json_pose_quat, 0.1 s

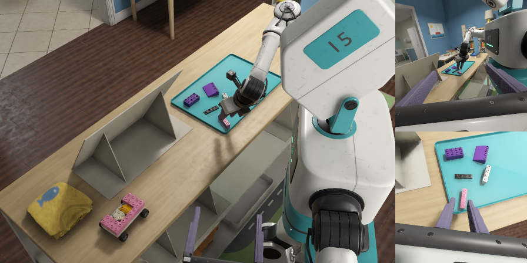R 354 -334 74, 31 -38 -87, -78 -63 0, 31. L 281 225 303, 5 -100 -7, -100 -5 0, 128. Base. Camera 257 709 1099, 13 -67 -73, -98 -20 0
{"right": {"position": [0.354, -0.334, 0.074], "rotation": [0.110, 0.873, -0.415, 0.232], "gripper": 0.031}, "left": {"position": [0.281, 0.225, 0.303], "rotation": [0.471, 0.530, -0.504, 0.493], "gripper": 0.128}, "base": [0.000, 0.000, 0.000]}

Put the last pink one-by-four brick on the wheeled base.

{"right": {"position": [0.355, -0.337, 0.071], "rotation": [0.111, 0.873, -0.415, 0.232]}, "left": {"rotation": [0.472, 0.530, -0.504, 0.493]}}
